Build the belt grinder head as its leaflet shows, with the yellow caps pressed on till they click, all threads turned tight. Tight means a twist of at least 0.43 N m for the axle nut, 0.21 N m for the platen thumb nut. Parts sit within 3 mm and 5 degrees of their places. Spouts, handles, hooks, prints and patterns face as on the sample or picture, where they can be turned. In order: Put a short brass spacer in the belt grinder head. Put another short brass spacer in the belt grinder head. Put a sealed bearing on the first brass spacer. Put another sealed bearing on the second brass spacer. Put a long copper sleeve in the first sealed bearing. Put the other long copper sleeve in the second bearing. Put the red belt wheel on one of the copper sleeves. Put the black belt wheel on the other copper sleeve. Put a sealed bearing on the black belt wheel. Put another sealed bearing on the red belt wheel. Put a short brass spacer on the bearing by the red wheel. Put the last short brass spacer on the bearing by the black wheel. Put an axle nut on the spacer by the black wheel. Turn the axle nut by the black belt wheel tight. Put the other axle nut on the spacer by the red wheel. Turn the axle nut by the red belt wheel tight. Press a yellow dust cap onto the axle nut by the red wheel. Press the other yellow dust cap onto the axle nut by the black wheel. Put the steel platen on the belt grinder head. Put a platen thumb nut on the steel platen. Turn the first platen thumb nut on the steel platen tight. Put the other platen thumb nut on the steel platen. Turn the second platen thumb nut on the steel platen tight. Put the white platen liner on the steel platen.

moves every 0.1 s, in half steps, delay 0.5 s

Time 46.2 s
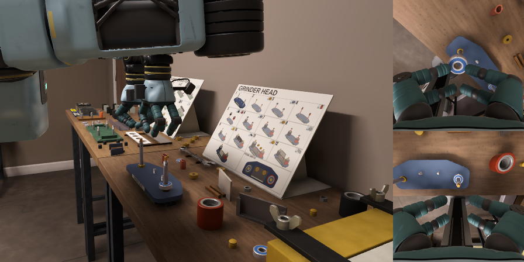C512 R480542425501600500546500411031t519476609i519523609m481523609r481477609e509486354 L460548465500600501596500471019t519517609i519481610m481490606r481510606e402486514

L500510497
L502522496e507502499
L502528496
L500528497
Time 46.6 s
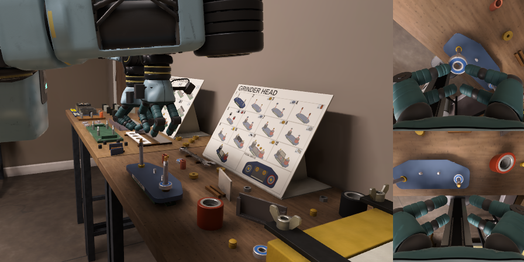C512 R480542425501600500546500411031t519476609i519523609m481523609r481477609e509486354 L460549465500600500596500470019t519517609i519481610m481490606r481510606e403486514

L499528498
L499526498
L499530498
L497536497
L499550498
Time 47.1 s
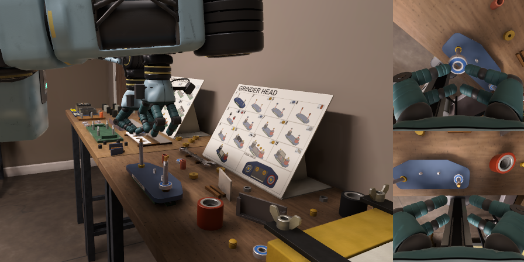C512 R480542425501600500546500411031t519476609i519523609m481523609r481477609e509485354 L461552464500600500595500470019t519517609i519481610m481490606r481510606e404487514

L500562497t500495498i500510493
L499566498
L499560496
L497548497
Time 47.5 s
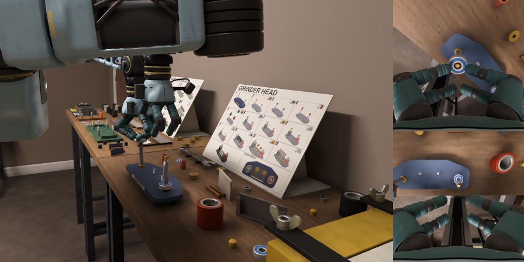C512 R480542425501600500546500411031t519476609i519523609m481523609r481477609e509485354 L461557465500600500596500470019t519517609i519481610m481490606r481510606e404489514

L500536497
L500520497
hold
hold
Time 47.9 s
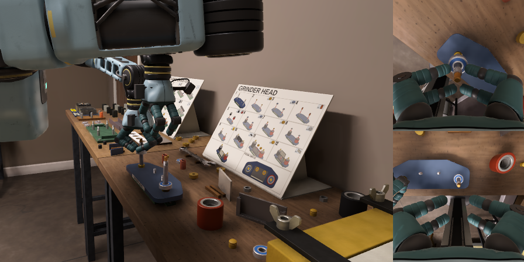C512 R480542425501600500546500411031t519476609i519523609m481523609r481477609e509485354 L461567465500600500596500470019t519517610i519482610m481490606r481510606e406493514

hold
hold
Lt500497498i500505497
Lt500501500i500501500
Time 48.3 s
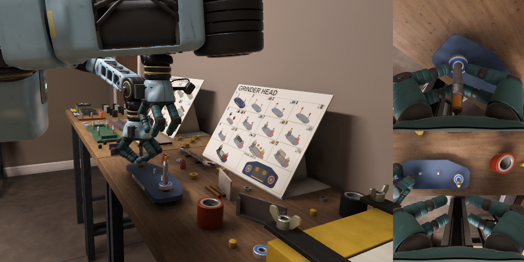C512 R480542425501600500546500411031t519476609i519523609m481523609r481477609e509485354 L461573465500600500596500471019t519517610i519482609m481490606r481510606e407495513

Lt500502500i500498500m500498500r500502500
Lt500505500i500495500m500495500r500505500
Lt500507500i500492500m500489501r500511501
L499498498i500496499m500489502r500511502
Lt500503499m500491502r500509502
Lm500495502r500505502
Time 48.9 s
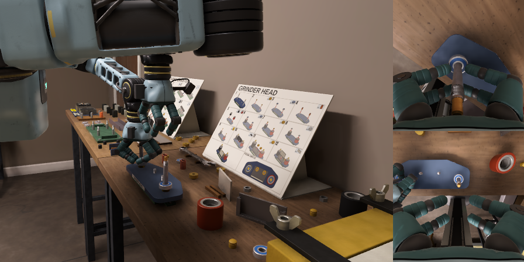C512 R480542425501600500546500411031t519476609i519523609m481523609r481477609e509485354 L461573465500600500596500471020t519517610i519481610m481490606r481510606e407495513

hold
L499498498
L499490498t500499500m500499501r500501501
L499478498
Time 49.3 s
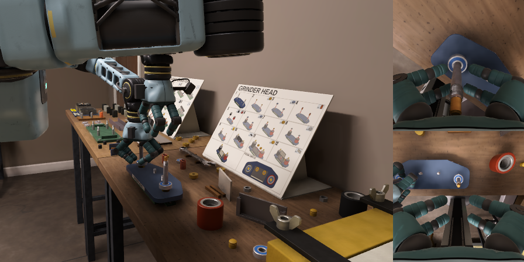C512 R480542425501600500546500411031t519476609i519523609m481523609r481477609e509485354 L461573464500600500596500470032t519524610i519476609m481480607r481519607e407495513

L497456497e495478504
Re500500500 L497426497e491464502
L499400498
L499384498
L499390498
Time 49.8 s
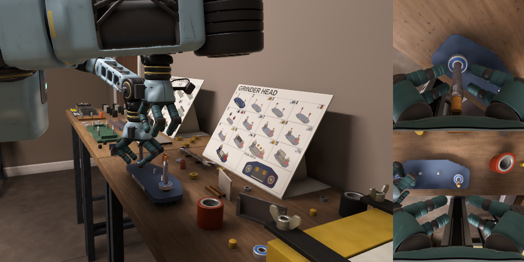C512 R480542425501600500546500411031t519476609i519523609m481523609r481477609e509485354 L461572464500600500596500470032t519524609i519476609m481477609r481523609e406495513

L499408498
L499436498
hold
hold
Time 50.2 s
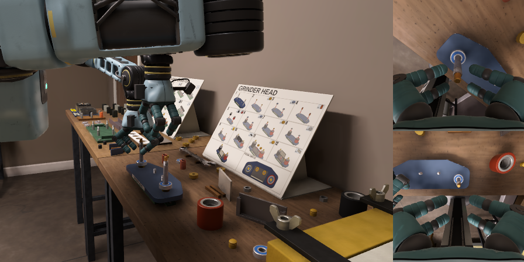C512 R480542425500600500546500411031t519476609i519523609m481523609r481477609e509485354 L461560464501600500596499470031t519523609i519476609m481477609r481523609e404489514

hold
hold
L497498497i500500501
Lt500505507i500495507m500495507r500505507
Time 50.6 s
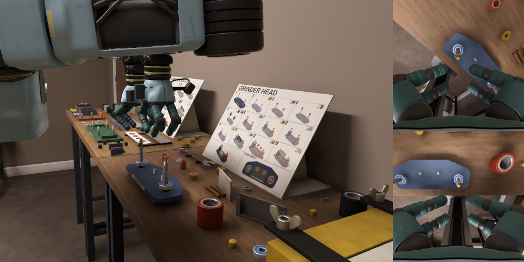C512 R480542425501600500546500411031t519476609i519523609m481523609r481477609e509485354 L461546464501600500596499470031t519523609i519476609m481477609r481523609e403485514

Lt500518517i500482518m500482518r500519518
Lt500531521i500467521m500467521r500533521
Lt500535515i500467516m500466516r500534516
Lt500524507i500472507m500472507r500528507
Lt500514500
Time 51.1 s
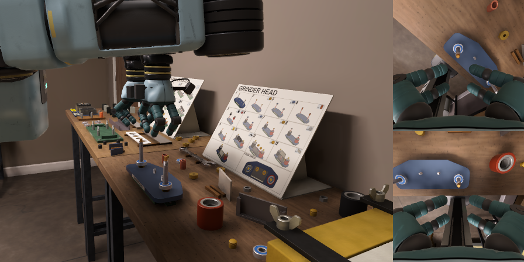C512 R480542425501600500546500411031t519476609i519523609m481523609r481477609e509485354 L461545464500600500596500470033t519524610i519475610m481476610r481524610e403484514

Lt500505500
hold
R502498496 L499498498t500495500i500507500m500506500r500494500
R518494493 L500490500t500488500i500512500m500512500r500488500
